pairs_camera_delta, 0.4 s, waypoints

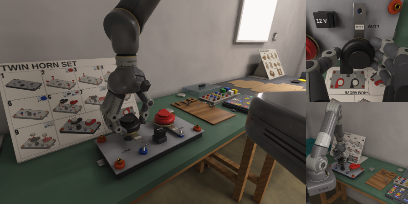R -74 63 501, 0 94 35, -83 20 -53, 73, tips 0 -47 176, 30 36 177, 0 50 178, -30 44 178. Camera 327, 0 -93 -36

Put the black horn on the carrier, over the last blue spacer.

position x=+0 y=+3 z=+0 rotation rx=+0.1 ry=+0.1 rz=-0.1 grip=-15 thumb thumb_x=+0 thumb_y=+24 thumb_z=-5 index index_x=+0 index_y=-7 index_z=-2 middle middle_x=+0 middle_y=-20 middle_z=-2 ring ring_x=+0 ring_y=-16 ring_z=-3
